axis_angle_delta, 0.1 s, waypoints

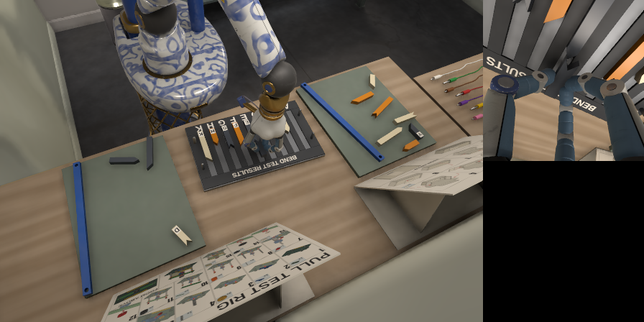R 473 140 54, 0 -4 -100, 10 99 -4, 9, tips 0 -19 145, 6 7 141, -5 7 141. Base. Camera 846 -123 751, -44 23 -87, 42 91 3

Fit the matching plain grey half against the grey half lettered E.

position: 0.2 -0.1 -0.9; rotation: 0.21 0.84 -0.50 0.3; gripper: 0.0; thumb: 0.0 2.2 -1.2; index: -1.6 -1.3 -1.3; middle: 1.6 -1.4 -1.3
base: 0.1 0.1 0.0
